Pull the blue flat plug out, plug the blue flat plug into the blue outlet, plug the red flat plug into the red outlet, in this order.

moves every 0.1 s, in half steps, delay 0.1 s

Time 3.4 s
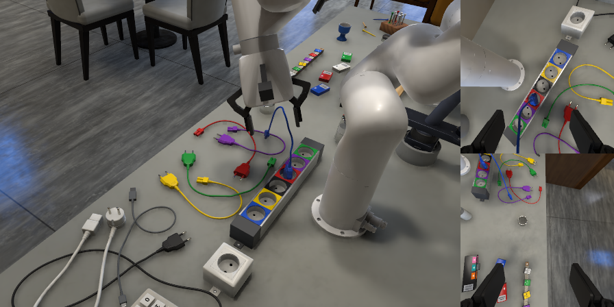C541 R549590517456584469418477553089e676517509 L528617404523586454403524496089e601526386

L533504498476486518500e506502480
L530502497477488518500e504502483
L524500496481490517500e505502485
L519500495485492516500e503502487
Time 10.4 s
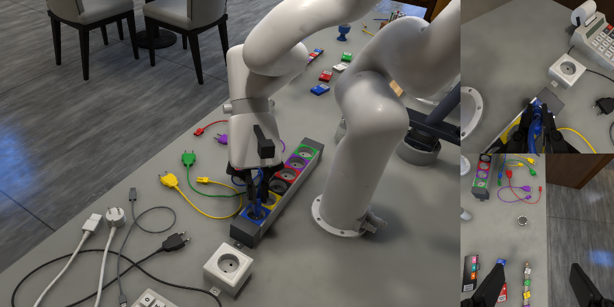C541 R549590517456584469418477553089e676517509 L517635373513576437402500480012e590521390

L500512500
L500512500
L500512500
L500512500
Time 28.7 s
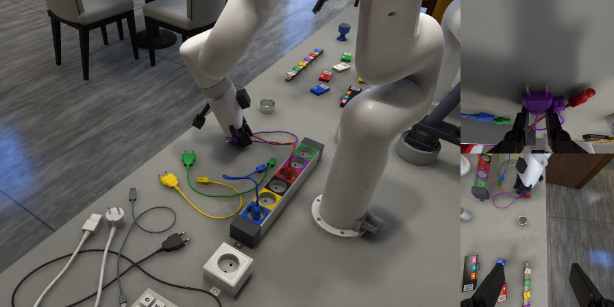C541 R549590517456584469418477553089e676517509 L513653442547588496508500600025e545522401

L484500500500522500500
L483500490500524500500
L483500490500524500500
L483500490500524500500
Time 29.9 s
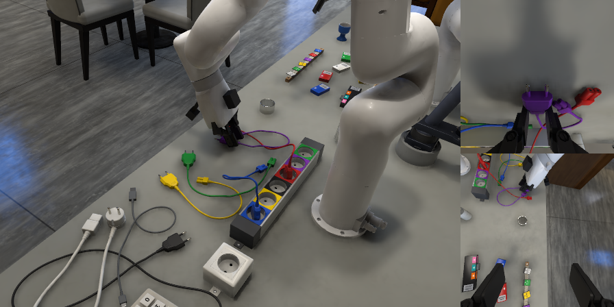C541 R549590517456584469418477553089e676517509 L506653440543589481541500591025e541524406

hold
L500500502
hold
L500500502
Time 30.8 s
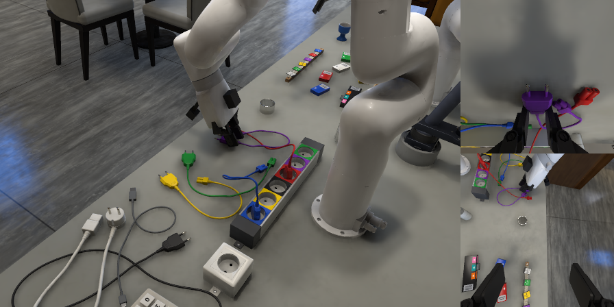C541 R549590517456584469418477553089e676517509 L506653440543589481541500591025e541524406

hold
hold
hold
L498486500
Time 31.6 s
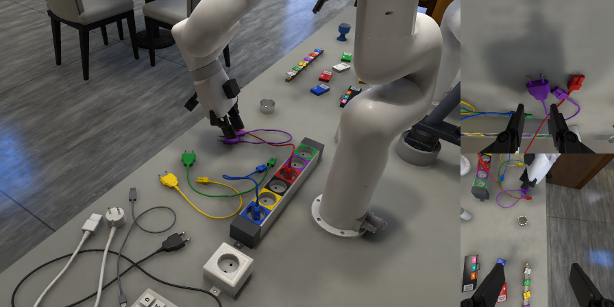C541 R549590517456584469418477553089e676517509 L505644441542589481541500591038e544522403

L487386505
L489386505
L489390505
L493408504
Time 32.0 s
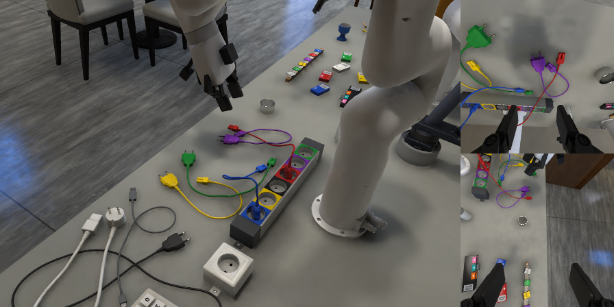C541 R549590517456584469418477553089e676517509 L502621442542589482541500591061e550519394

L495432503
L499460502
L499482502
hold
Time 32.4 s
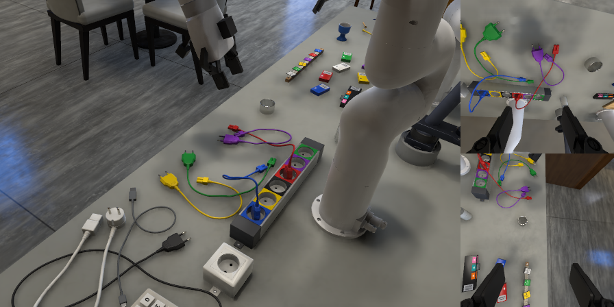C541 R549590517456584469418477553089e676517509 L501609442542589481541500591070e553518391

hold
hold
L500500500
hold
L500500500500500500460
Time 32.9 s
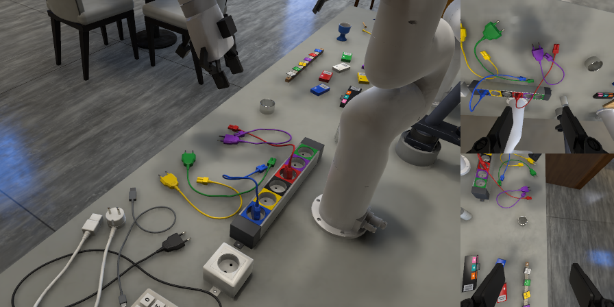C541 R549590517456584469418477553089e676517509 L501609443542589481541500591070e552518391

L503508503500494500460
L508520506500486500460
L514534509500476500460
L517542510500466500467
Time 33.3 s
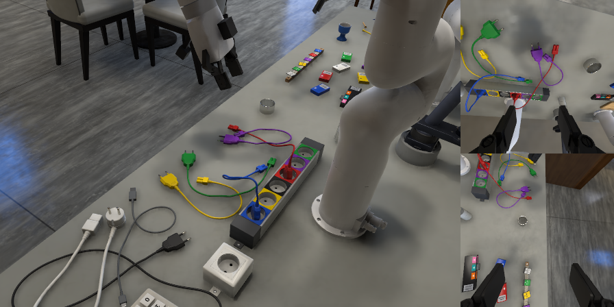C541 R549590517456584469418477553089e676517509 L502611443543589483537500593058e552518391

L520548514500460500500
L520552516500460500500
L522552515500460500500
L519552512500458500500
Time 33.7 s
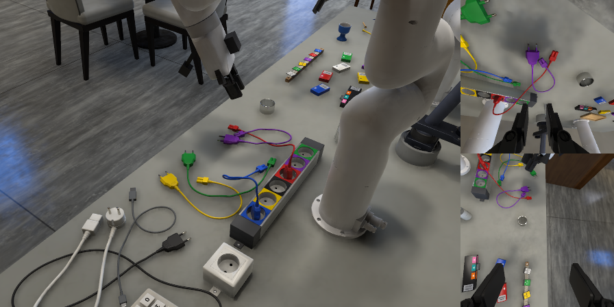C541 R549590517456584469418477553089e676517509 L506620446546588494512500599025e552518391

L515554511502458500500
L510556508502458501500
L508556506500460502500
L505552505500462502500
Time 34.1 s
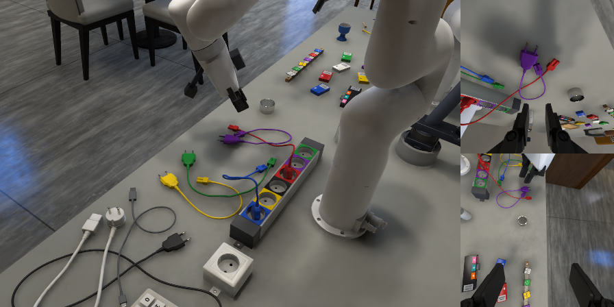C541 R549590517456584469418477553089e676517509 L509631448547588507484501599025e552518391

L503544503500468500500
L502532500502476500500
L500518500502486501500
hold
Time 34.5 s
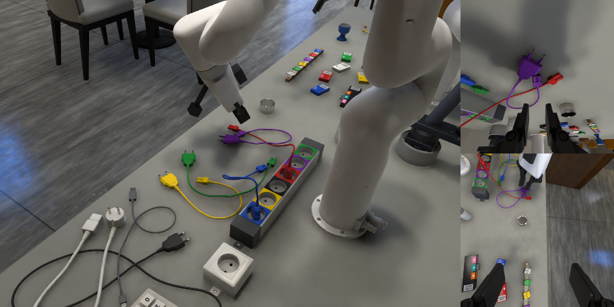C541 R549590517456584469418477553089e676517509 L509640449544588517462501593025e551518392

hold
L500500500
hold
L500504500
L502518501498498500500
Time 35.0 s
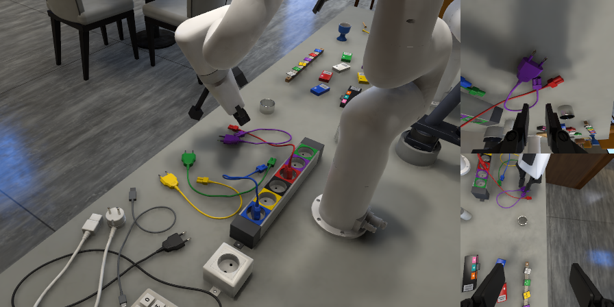C541 R549590517456584469418477553089e676517509 L509641449543588519460500592025e551518392

L506534501
L509546502500496498500
L506548501
L504540501
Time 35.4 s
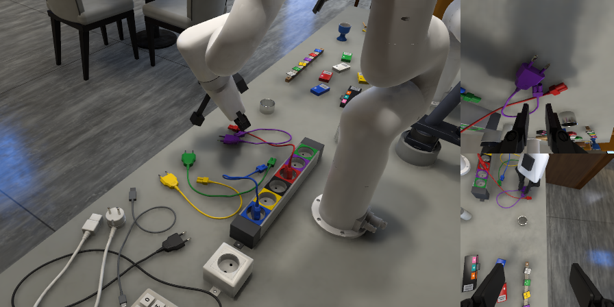C541 R549590517456584469418477553089e676517509 L510647449543588519458501591025e548519396

L502526500
L500512500500498502500
hold
hold
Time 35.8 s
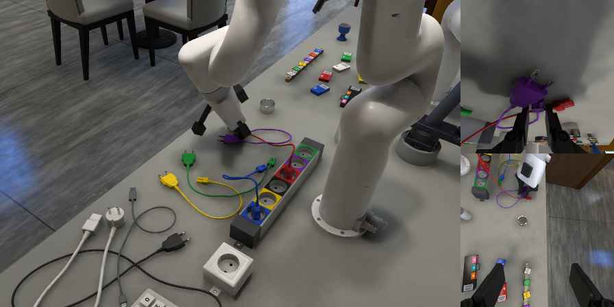C541 R549590517456584469418477553089e676517509 L511653449543588520458501591025e545521399

L500500500500500500486
hold
L500500500
hold
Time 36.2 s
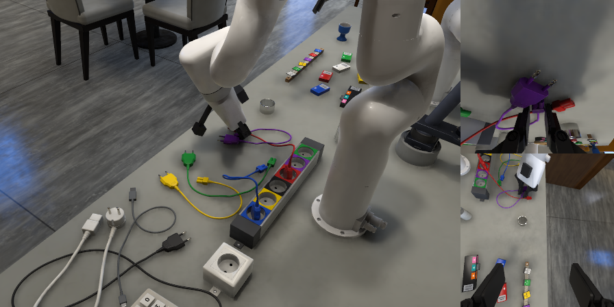C541 R549590517456584469418477553089e676517509 L511653449543588520457500590018e546521399

hold
hold
L500500502500504500492
L497500505500510500500
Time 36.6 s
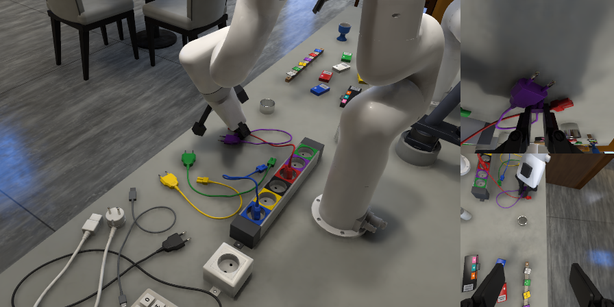C541 R549590517456584469418477553089e676517509 L511653449543588520457500590017e546521399

L496500507500518500500
L492500510500528500500
L493500512500536500500
L491500514500538500500e489514531
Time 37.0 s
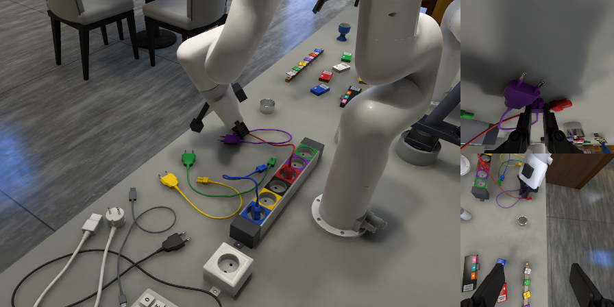C541 R549590517456584469418477553089e676517509 L510653451545588515468500595017e544522401

L489500515500538500500
L489500515500540500500
L491500513500538500500
L491500514500538500500
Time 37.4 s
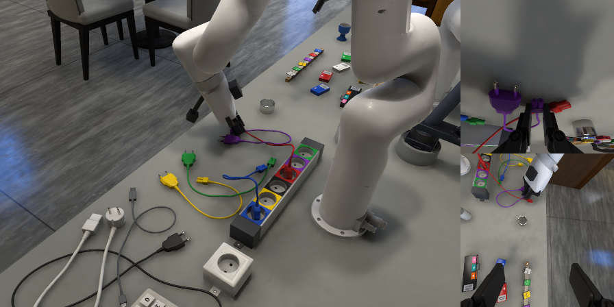C541 R549590517456584469418477553089e676517509 L508653453547588502495500600017e542525407

L491500513500534500500
L492500510500526500500
L497500505498516500500
L499500502
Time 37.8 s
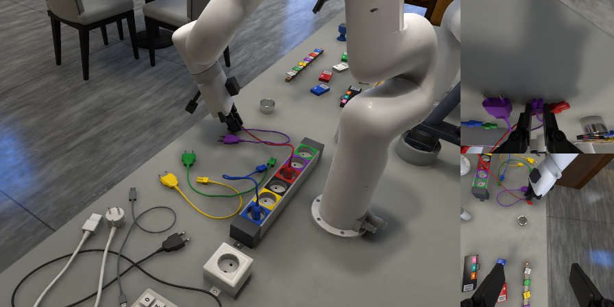C541 R549590517456584469418477553089e676517509 L506653456546588492518500598017e540527411

L500500502500502500500
hold
hold
hold
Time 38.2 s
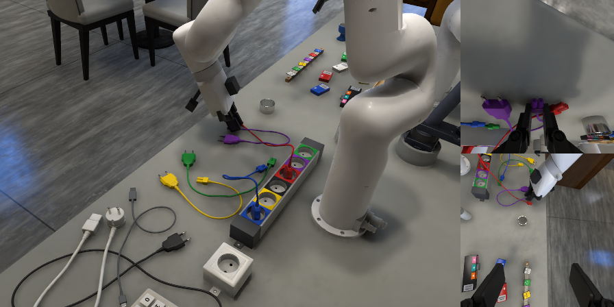C541 R549590517456584469418477553089e676517509 L506653456546588490521500598017e539527412

hold
hold
hold
L500500500500500500510
L500500500500500500509
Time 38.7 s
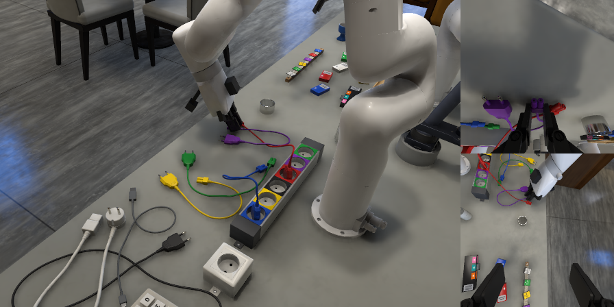C541 R549590517456584469418477553089e676517509 L506653456546588490521500598017e539527412

hold
hold
hold
hold
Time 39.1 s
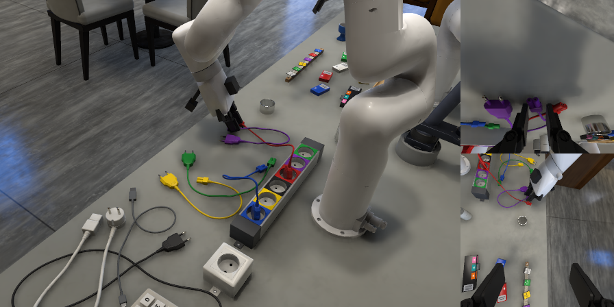C541 R549590517456584469418477553089e676517509 L506653456546588490521500598026e539527411

L500494500
L496474501
L490446502
L484418504500500500503
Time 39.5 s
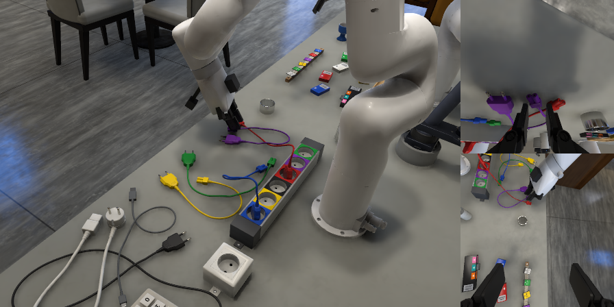C541 R549590517456584469418477553089e676517509 L506649456546588490521500598026e540527411

L486400503500500500540
L486390503500500500540
L486388503500500500540
L488394503498500499536
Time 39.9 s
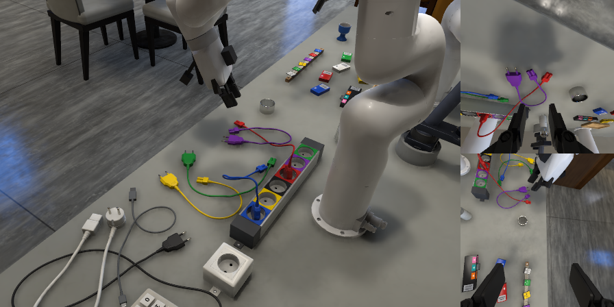C541 R549590517456584469418477553089e676517509 L503629457545589490521500598039e545522403

L491404504
L494428501
L494452501500502498500
L498478500
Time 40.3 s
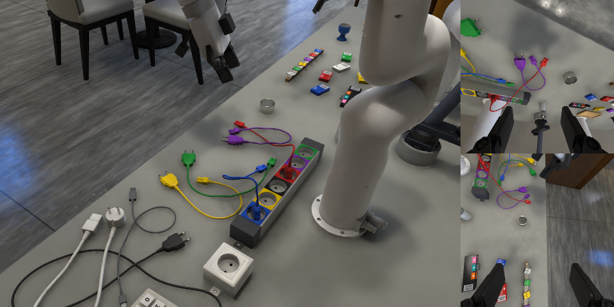C541 R549590517456584469418477553089e676517509 L501612457545589490521500598070e548520398

hold
hold
hold
hold
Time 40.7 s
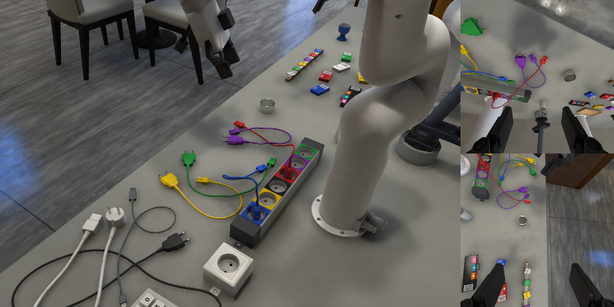C541 R549590517456584469418477553089e676517509 L501610457546588490522500598071e548520398

hold
hold
hold
hold
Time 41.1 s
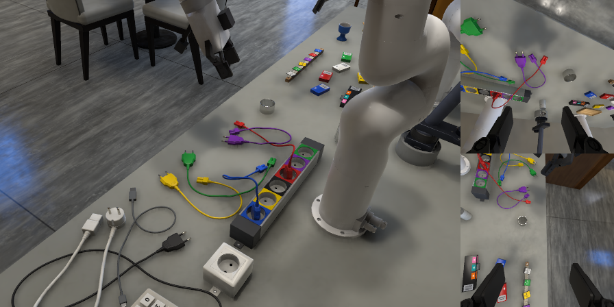C541 R549590517456584469418477553089e676517509 L501610457546588490522500598071e548520398

hold
hold
hold
hold
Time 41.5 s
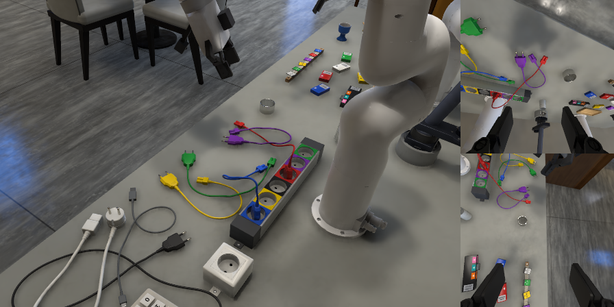C541 R549590517456584469418477553089e676517509 L501610457546588490522500598071e548520398

done
